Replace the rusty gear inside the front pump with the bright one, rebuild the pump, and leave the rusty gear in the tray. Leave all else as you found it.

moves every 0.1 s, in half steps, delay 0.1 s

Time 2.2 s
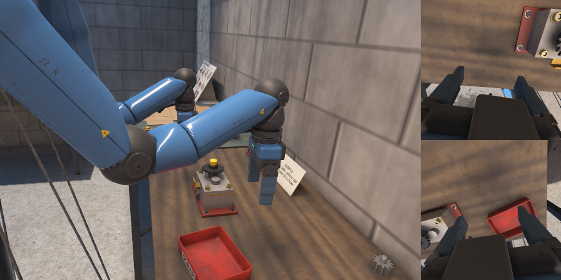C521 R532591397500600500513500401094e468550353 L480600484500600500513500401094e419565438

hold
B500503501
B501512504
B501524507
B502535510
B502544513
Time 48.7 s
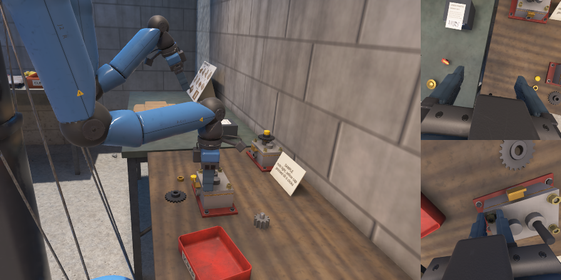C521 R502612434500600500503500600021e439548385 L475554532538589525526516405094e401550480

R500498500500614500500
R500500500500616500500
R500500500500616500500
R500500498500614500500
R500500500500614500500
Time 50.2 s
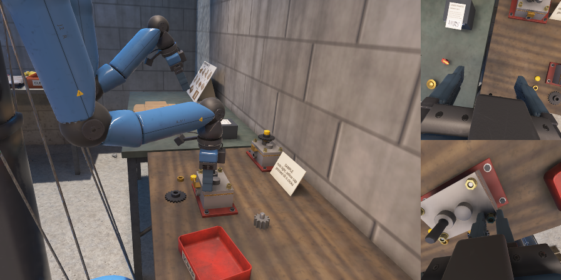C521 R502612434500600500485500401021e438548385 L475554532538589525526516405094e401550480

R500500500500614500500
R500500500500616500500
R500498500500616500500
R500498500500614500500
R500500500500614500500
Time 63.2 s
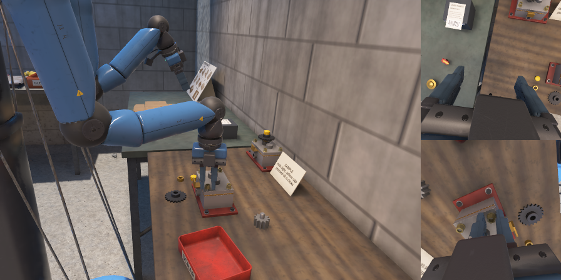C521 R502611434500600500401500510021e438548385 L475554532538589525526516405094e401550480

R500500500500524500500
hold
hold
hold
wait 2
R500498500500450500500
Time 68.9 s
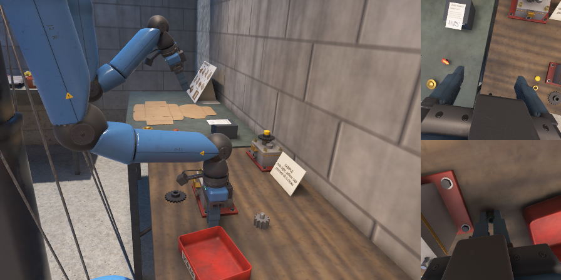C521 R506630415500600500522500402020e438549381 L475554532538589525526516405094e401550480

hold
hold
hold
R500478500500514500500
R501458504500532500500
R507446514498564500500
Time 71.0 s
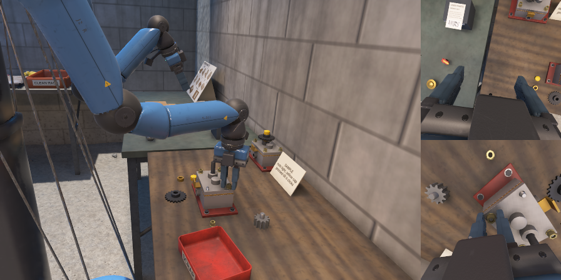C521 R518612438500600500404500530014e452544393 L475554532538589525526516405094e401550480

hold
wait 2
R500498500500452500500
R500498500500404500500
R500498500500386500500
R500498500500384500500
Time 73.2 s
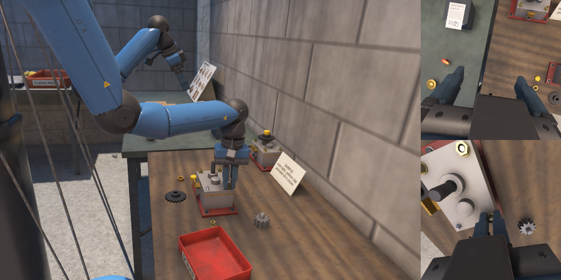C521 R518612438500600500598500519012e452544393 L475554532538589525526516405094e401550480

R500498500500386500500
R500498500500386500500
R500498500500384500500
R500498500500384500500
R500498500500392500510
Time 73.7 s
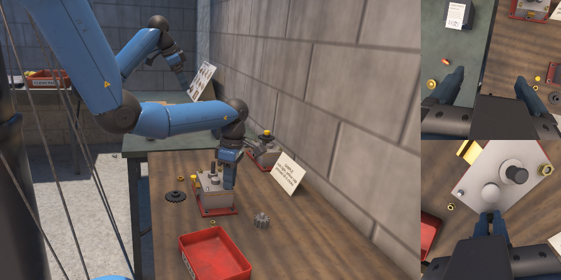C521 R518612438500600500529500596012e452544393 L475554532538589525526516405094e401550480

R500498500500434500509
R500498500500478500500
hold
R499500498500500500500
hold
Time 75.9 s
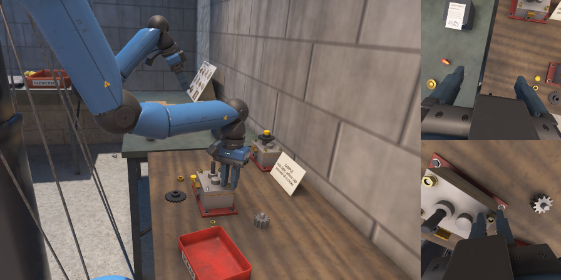C521 R518612437500600500581500441021e452544393 L475554532538589525526516405094e401550480

R498498500500614500500
R500500500500614500500
R500500500500616500500
R500498500500616500500
R500500500500614500500
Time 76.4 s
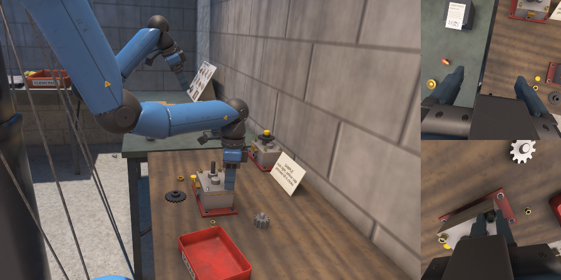C521 R518612437500600500485500401021e452544393 L475554532538589525526516405094e401550480

R500500500500614500500
R500498500500614498500
R500498500500616498500
R498500500500616500500
R498500500500614500500
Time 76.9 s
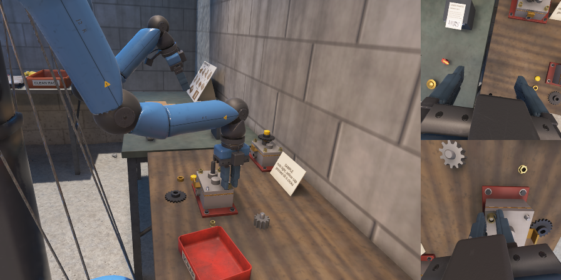C521 R518612438500600500405500468021e452544393 L475554532538589525526516405094e401550480

R500500500500606500479
R500500500500566500500
R500500500500524500500
hold
hold
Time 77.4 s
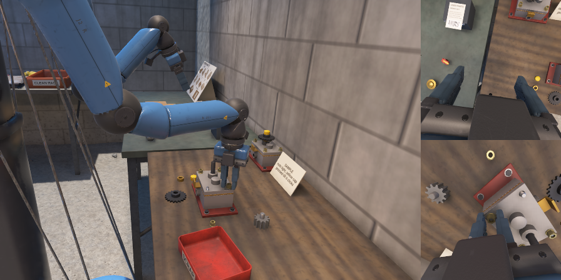C521 R518612437500600500404500530021e452544393 L475554532538589525526516405094e401550480

hold
hold
hold
hold
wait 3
R500498500500452500500
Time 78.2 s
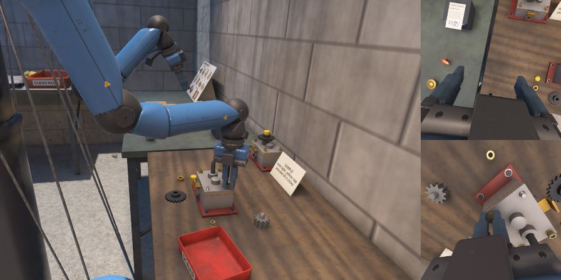C521 R518612437500600500404500529012e452544393 L475554532538589525526516405094e401550480

R500498500500404500500
R500498500500386500500
R500498500500384500500
R500498500500386500500
R500498500500386500500
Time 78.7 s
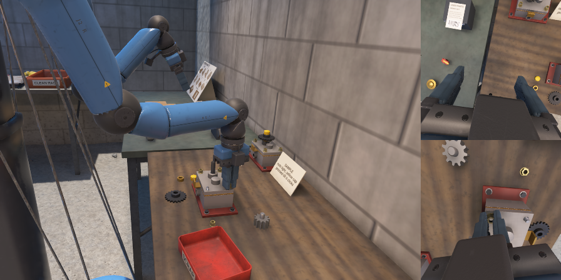C521 R518612437500600500418500443012e452544393 L475554532538589525526516405094e401550480

R500498500500386500500
R500498500500384500500
R500498500500384500500
R500498500500384500500
R500498500500386500500
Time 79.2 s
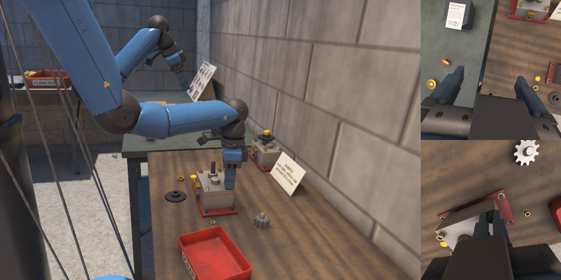C521 R518612438500600500513500401012e452544393 L475554532538589525526516405094e401550480

R500498500500386500500
R500498500500386500500
R500498500500386500500
R500498500500384500500
R500498500500384500500
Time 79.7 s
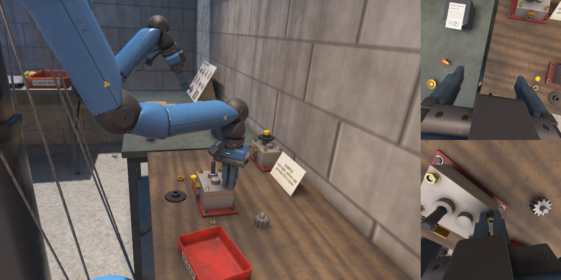C521 R518612438500600500594500465012e452544393 L475554532538589525526516405094e401550480

R500498500498386500500
R500498500498386500500
R500498500500384500500
R500498500500384500500
R500498500500386500500
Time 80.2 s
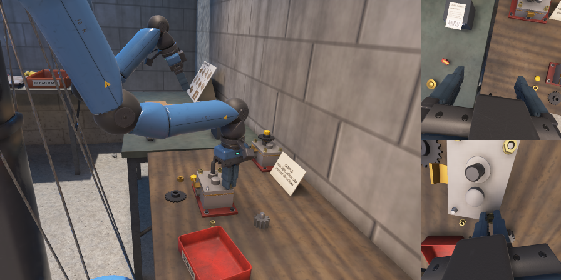C521 R518612438500600500574500567012e452544393 L475554532538589525526516405094e401550480

R500498500500386500500
R500498500500384500500
R500498500500392500510
R500498500500434500509
R500498500500478500500
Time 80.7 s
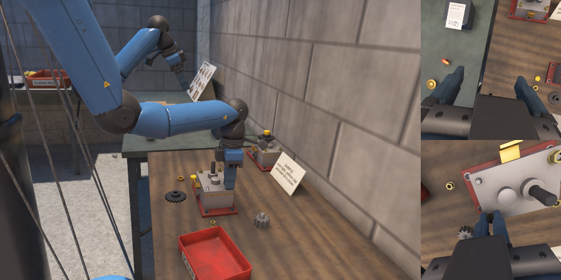C521 R518612438500600500482500598012e452544393 L475554532538589525526516405094e401550480

hold
hold
hold
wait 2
R500500500500548500500
R500500500500596500500
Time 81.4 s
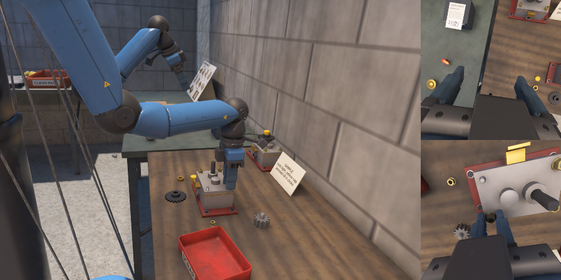C521 R518611438500600500483500599021e452544393 L475554532538589525526516405094e401550480

R500500500500612500500
R500500500500614500500
R500500500500616500500
R500500498500616500500
R499500498500614500500
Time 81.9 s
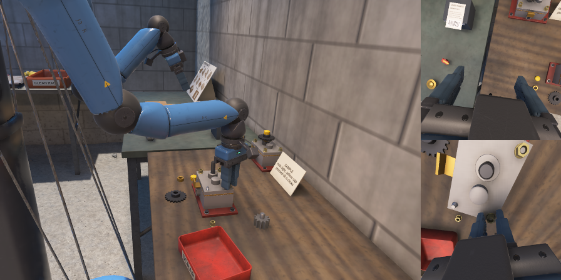C521 R518612438500600500578500562021e452544393 L475554532538589525526516405094e401550480

R498500500500614500500
R500498500500614500500
R500498500500614500500
R500500500500616500500
R500500500500616500500
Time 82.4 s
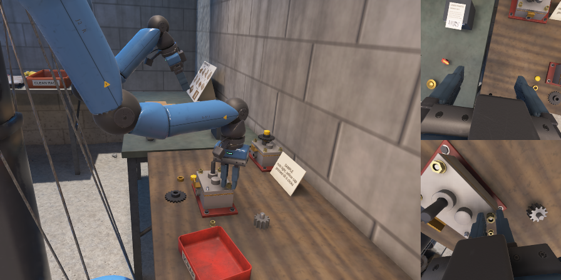C521 R518611437500600500592500460021e452544393 L475554532538589525526516405094e401550480

R500500500500614500500
R500500500500614500500
R500500500500616500500
R500498500500616500500
R500498500500614500500
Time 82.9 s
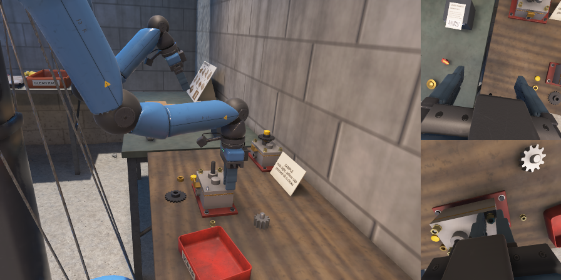C521 R518612437500600500506500400021e452544393 L475554532538589525526516405094e401550480

R500500500500614500500
R498500500500616500500
R500498500500614498500
R500500500500614498500
R500500500500614500500
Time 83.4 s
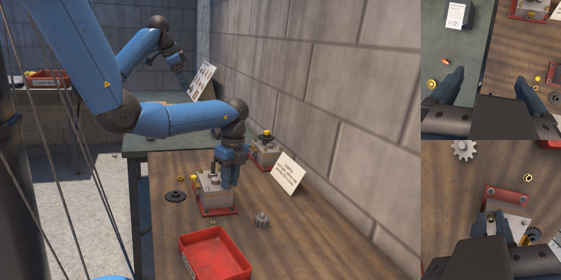C521 R518611437500600500415500448021e452544393 L475554532538589525526516405094e401550480

R498500500500616500500
R500498500500608500479
R500500500500566500500
hold
R500500500500504500500
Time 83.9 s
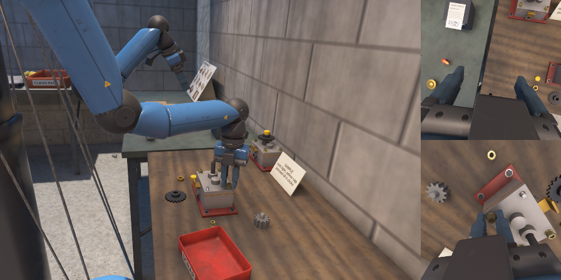C521 R518612437500600500404500529021e452544393 L475554532538589525526516405094e401550480

hold
hold
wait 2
R500498500500450500500
R500498500500402500500
R500498500500388500500
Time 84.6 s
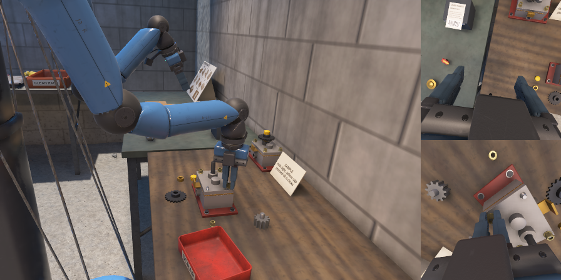C521 R518612437500600500401500515012e452544393 L475554532538589525526516405094e401550480

R500498500500386500500
R500498500500384500500
R500498500500384500500
R500498500500386500500
R500498500500386500500
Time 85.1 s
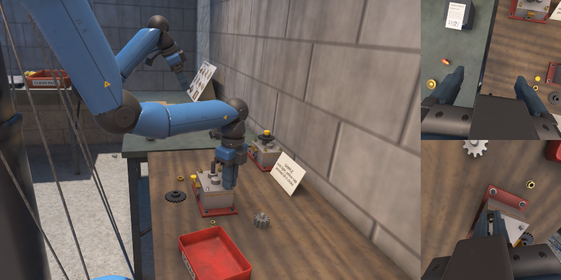C521 R518612437500600500441500420012e452544393 L475554532538589525526516405094e401550480

R500498500500386500500
R498498500500386502500
R498498500500384502500
R498498500500384500500
R499498498500386500500
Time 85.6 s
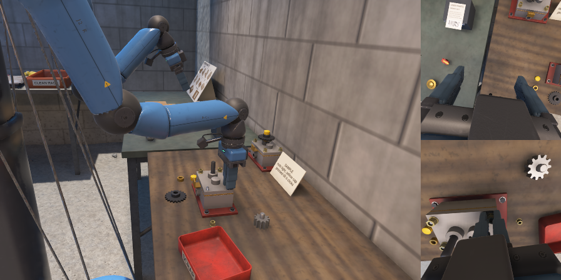C521 R518612438500600500544500410012e452544393 L475554532538589525526516405094e401550480

R499498498500386500500
R500498498500384500500
R500498498500384500500
R500498498500386500500
R500498498500386500500
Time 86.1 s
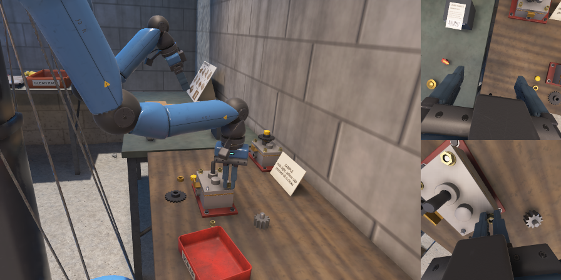C521 R518611438500600500600500498012e452544393 L475554532538589525526516405094e401550480

R500498498500386500500
R500498498498384500500
R500498498500384500500
R500498498500386500500
R500498498500386500500
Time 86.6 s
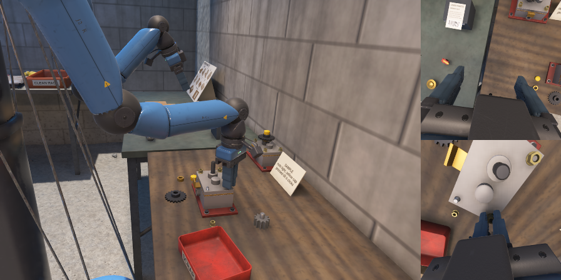C521 R518611438500600500549500587012e452544393 L475554532538589525526516405094e401550480

R500498498500392500510
R500498498500434498509
R500498498500476498500
R500498500500496500500
hold
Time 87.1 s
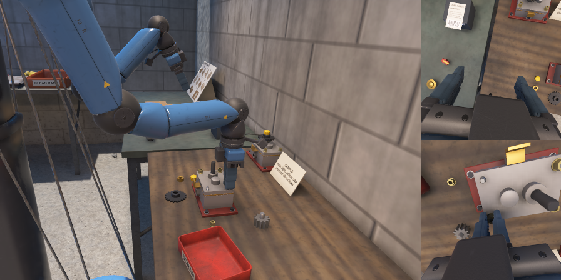C521 R518611438500600500477500597012e452544393 L475554532538589525526516405094e401550480

hold
hold
R500500500
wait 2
R500500500500548500500
R500500500500598500500
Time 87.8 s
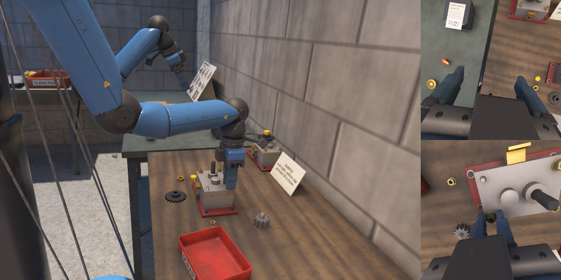C521 R518611437500600500482500598021e452544393 L475554532538589525526516405094e401550480

R500500500500614500500
R500500500500614500500
R498500500500614500500
R498498500500614500500
R500498500500616500500
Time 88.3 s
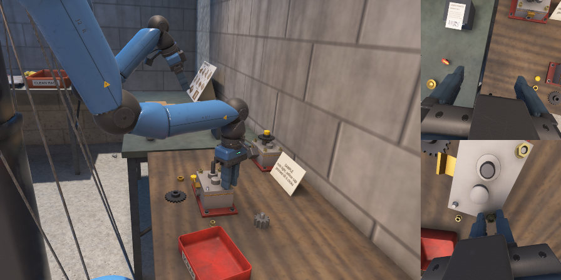C521 R518611437500600500578500563021e452544393 L475554532538589525526516405094e401550480

R500500500500616500500
R500500500500614500500
R500500500500614500500
R500498500500614500500
R500498500500614500500
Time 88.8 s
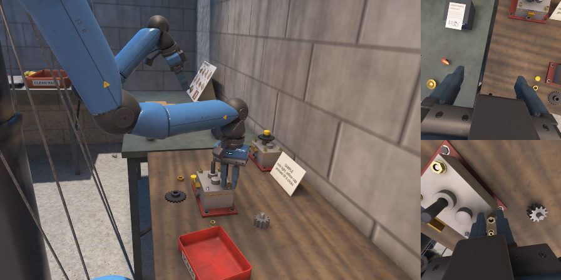C521 R518611437500600500592500460021e452544393 L475554532538589525526516405094e401550480

R500500500500616500500
R500500500500616500500
R500500500500616500500
R500500500500614500500
R500498500502614500500
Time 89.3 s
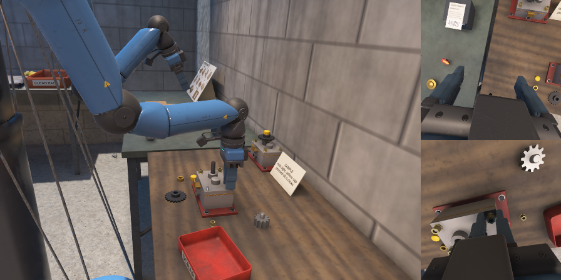C521 R518611437500600499506499400021e452544393 L475554532538589525526516405094e401550480

R500498500502614500500
R498500500500616500500
R498500500500616500500
R500500500500614500500
R500500500500614500500
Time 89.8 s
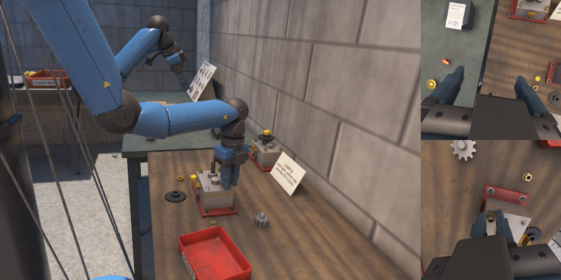C521 R518611437500600500414500448021e452544393 L475554532538589525526516405094e401550480

R500500500500616500500
R500500500500608500479
R500498500500566500500
R500498500500522500500
R500500500500504500500
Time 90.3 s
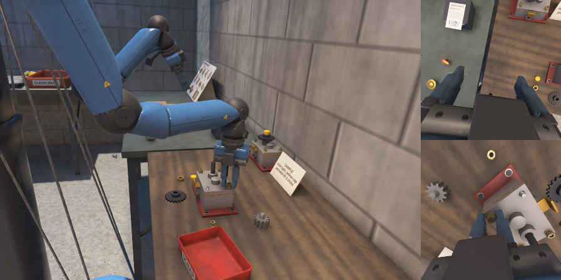C521 R518611438500600500404500529021e452544393 L475554532538589525526516405094e401550480

hold
hold
hold
hold
R500500500500452500500
R500500500500402500500
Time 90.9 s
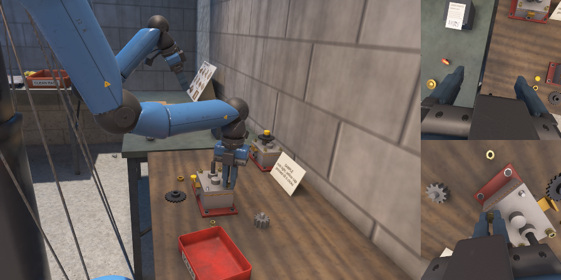C521 R518611438500600500403500525012e452544393 L475554532538589525526516405094e401550480

R500500500500386500500
R500500500500386500500
R500500500500386500500
R500500500500384500500
R500500500500384500500
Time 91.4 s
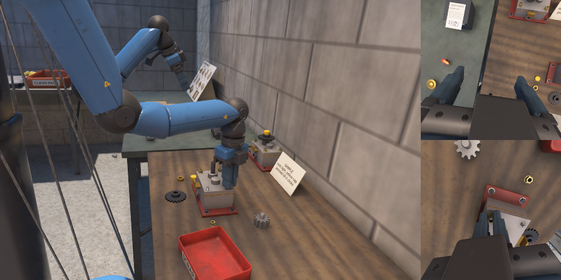C521 R518611438500600500432500427012e452544393 L475554532538589525526516405094e401550480

R500500500500386500500
R500500500500386500500
R500500500500384500500
R500500500500384500500
R500500500500386500500
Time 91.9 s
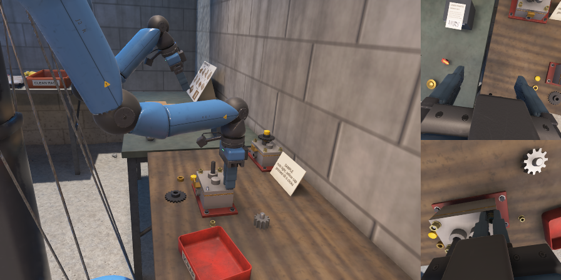C521 R518611438500600500534500406012e452544393 L475554532538589525526516405094e401550480

R500500500500386500500
R500500498500384500500
R500500498500384500500
R500500500500384500500
R500500500500386500500
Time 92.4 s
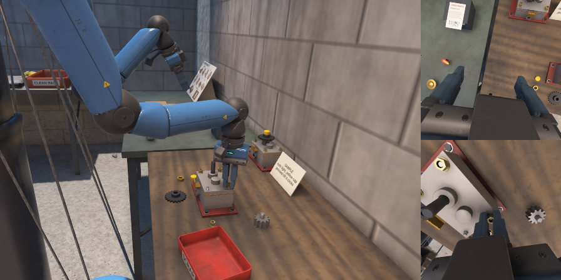C521 R518611438500600500599500486012e452544393 L475554532538589525526516405094e401550480

R500500500500386500500
R500500500500384500500
R500500500500384500500
R500500498500386500500
R500500498500386500500
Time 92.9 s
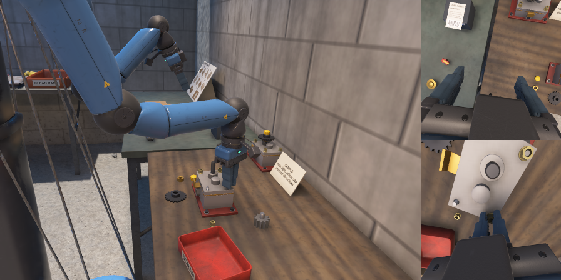C521 R518611438500600500558500582012e452544393 L475554532538589525526516405094e401550480

R500500498500386500500
R500500500500392500510
R500500500500432500509
hold
hold
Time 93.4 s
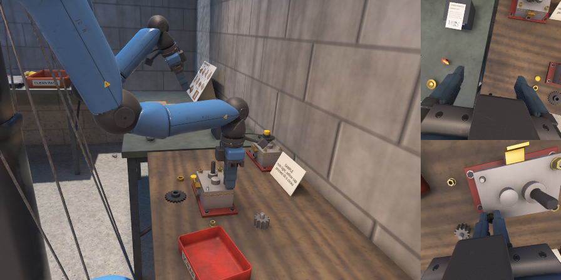C521 R518611438500600500478500597012e452544393 L475554532538589525526516405094e401550480

hold
hold
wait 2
R500498500500548500500
R500498500500596500500
R500498500500612500500
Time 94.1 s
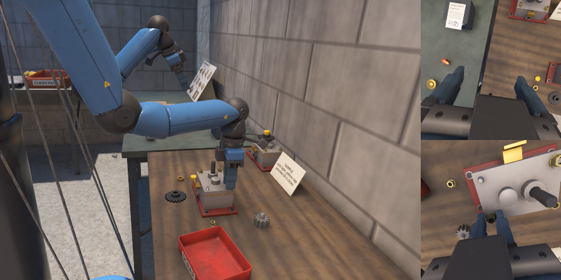C521 R518611438500600500492500600021e452544393 L475554532538589525526516405094e401550480

R500500500500614500500
R498500500498616500500
R499500498498616500500
R500498500500614500500
R500498500500614500500
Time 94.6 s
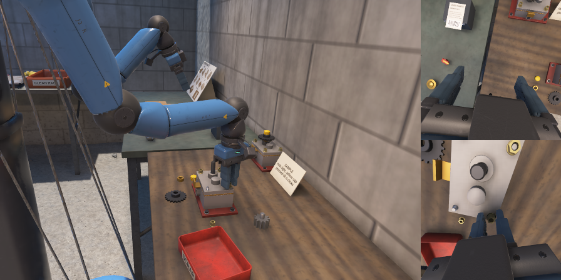C521 R518611437500600500584500554021e452544393 L475554532538589525526516405094e401550480

R500500500500616500500
R500500500500616500500
R500500500500614500500
R500498500500614500500
R500498500500616500500
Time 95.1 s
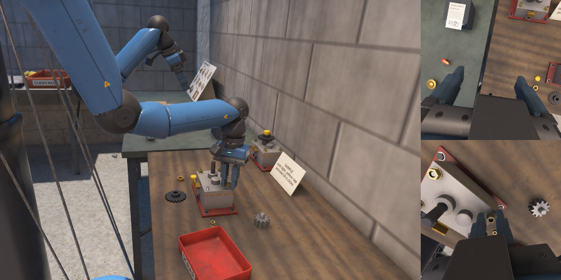C521 R518611437500600500587500450021e452544393 L475554532538589525526516405094e401550480

R500500500500614500500
R500500500500614500500
R500500500500614498500
R500500500500614498500
R498500500500616500500
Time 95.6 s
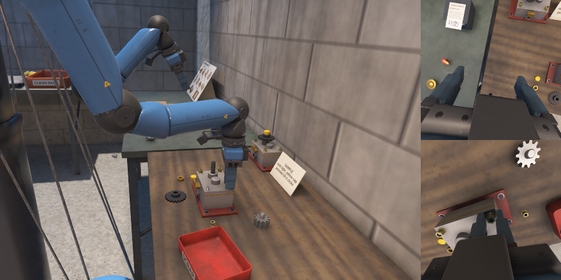C521 R518611437500600500496500400021e452544393 L475554532538589525526516405094e401550480

R500498500500616500500
R500498500500614500500
R500500500500614500500
R500500500500616500500
R500500500500614500500
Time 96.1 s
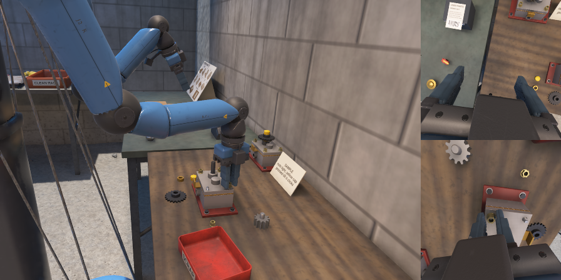C521 R518611437500600499409500458021e452544393 L475554532538589525526516405094e401550480

R498500500500606498479
R498500500500568498500
hold
hold
hold
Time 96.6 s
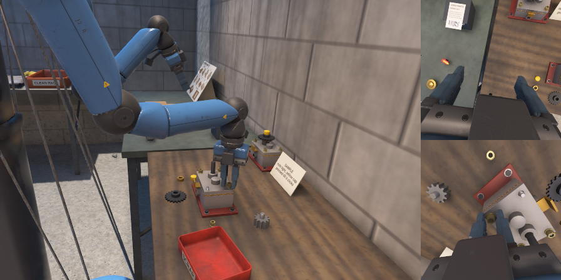C521 R518611437500600500404500529021e452544393 L475554532538589525526516405094e401550480

R500498500
hold
hold
R500498500500452500500
R500498500500404500500
R500498500500388500500
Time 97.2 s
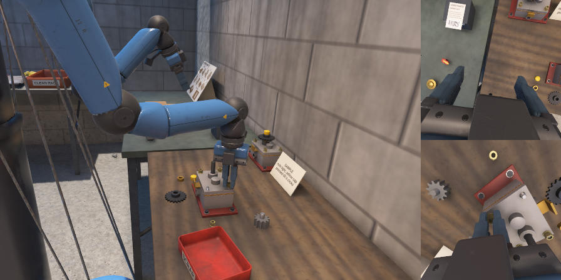C521 R518611437500600500401500515012e452544393 L475554532538589525526516405094e401550480

R500498500500386502500
R500498500500384502500
R500498500500384500500
R498498500500386500500
R498496500500386500500
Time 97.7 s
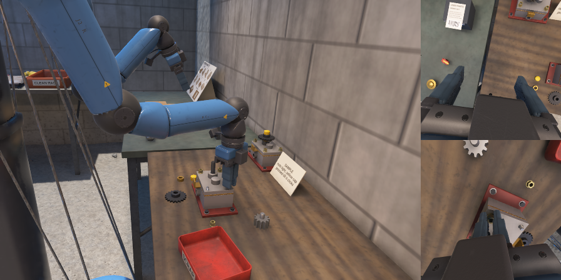C521 R518611437500600500441500419012e452544393 L475554532538589525526516405094e401550480

R498496500500384500500
R498496500500384500500
R498496500500386500500
R499496498500386500500
R499496498500386500500
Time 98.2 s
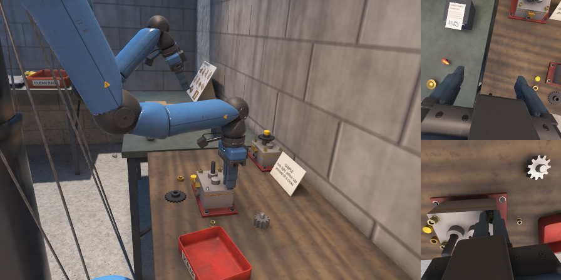C521 R518611438500600500544500410012e452544393 L475554532538589525526516405094e401550480

R499496498498386500500
R499496498498384500500
R499496498500384500500
R500494498500386500500
R500494498498386500500
